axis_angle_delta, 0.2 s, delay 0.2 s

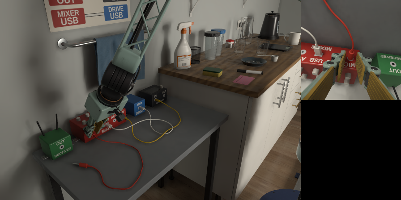R 636 -782 69, 0 -58 -81, 100 0 0, 28. Camera 1062 -55 584, -66 -62 -43, -67 74 -3

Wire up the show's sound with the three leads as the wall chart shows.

position: 3.1 4.0 2.4; rotation: -0.03 -0.02 1.00 8.3
